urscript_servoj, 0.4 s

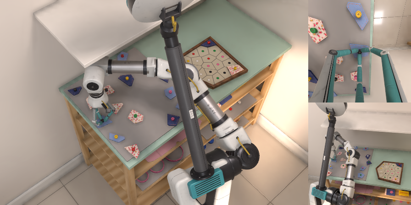R joints 153 -8 -106 58 -54 90 172, 643 217 26, 0 0 -100, 34 94 0, 10, tips 0 -11 199, 10 6 199, -10 6 199. Torso joints 15. Base. Camera -278 423 1445, 52 -26 -81, -45 -89 0
servoj([2.6765, -0.1476, -1.8498, 1.0118, -0.9429, 1.5782, 2.9984])
rq_move(240)
set_thumb([0.000, -0.011, 0.199])
set_index([0.010, 0.006, 0.199])
set_middle([-0.010, 0.006, 0.199])
set_torso([0.015])
set_base([0.000, 0.000, 0.0000])

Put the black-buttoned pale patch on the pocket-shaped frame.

servoj([2.7012, -0.1293, -1.8377, 1.0074, -0.9312, 1.6089, 2.9901])
rq_move(255)
set_thumb([0.000, -0.003, 0.197])
set_index([0.001, 0.001, 0.196])
set_middle([-0.001, 0.000, 0.195])
set_base([0.000, 0.000, 0.0001])
